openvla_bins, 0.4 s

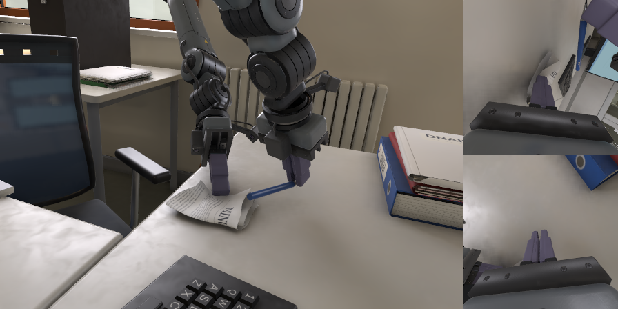R 112 34 587, 23 72 65, 74 31 -60, 6. L -19 57 607, 12 82 -56, 16 -57 -81, 0. Base. Camera 291, 7 -93 -36

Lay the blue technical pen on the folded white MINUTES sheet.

110 124 126 125 160 141 15 128 128 128 128 128 128 0 128 128 128
